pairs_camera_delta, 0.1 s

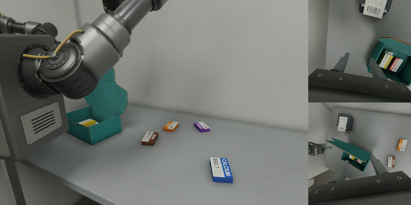R -178 -215 869, -16 81 57, 98 18 2, 63. L -461 -65 1050, 9 91 39, 85 13 -51, 60. Base. Camera 403, -4 -96 -29

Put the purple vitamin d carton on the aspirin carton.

R: position x=+58 y=+15 z=+16 rotation rx=+1.0 ry=-4.8 rz=+0.0 | L: position x=+0 y=+0 z=+0 | base forward=+0 left=+0 turn_left=+0.0
